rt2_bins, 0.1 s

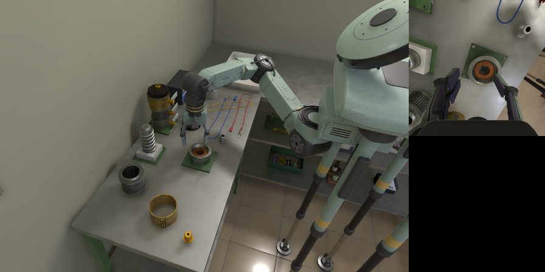R 640 69 109, 0 0 -100, -94 -34 0, 70. Base. Camera 367 806 822, 23 -71 -66, -95 -32 3

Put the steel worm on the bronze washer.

0 143 130 144 128 128 128 92 128 128 128
